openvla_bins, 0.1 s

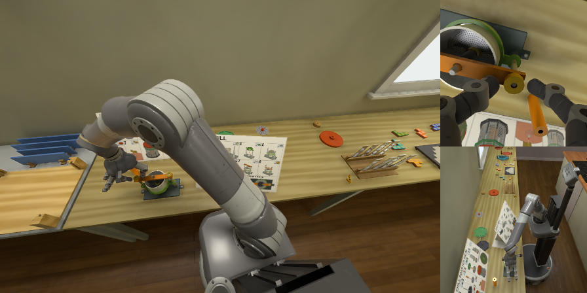R -411 146 709, 0 62 78, -95 25 -20, 34, tips 0 -30 176, 30 122 159, 0 28 178, -30 124 157. Base. Head -16 52. Camera 826, 0 -62 -78

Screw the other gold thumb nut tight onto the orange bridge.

128 128 128 127 101 96 58 128 128 128 128 128 128 128 128 128 128 128 128 128 128 128 128 128
